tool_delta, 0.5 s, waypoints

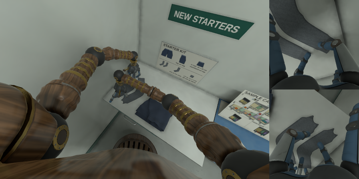R -119 861 481, 0 100 -1, -65 1 76, 43, tips 0 -31 179, 143 0 160, 0 31 179, -146 0 157. L -8 882 729, 1 100 -1, -96 1 29, 44, tips 0 31 179, 146 0 158, 0 -32 179, -146 0 158. Base. Head 10 58. Camera 1736, 0 85 52, 100 0 0

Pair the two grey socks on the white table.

R517547521499499518501t500499500i504500496m500501500r500500501 L501517506499500510501t500500500i501500500m500500500r499500500 B500500500 E499500
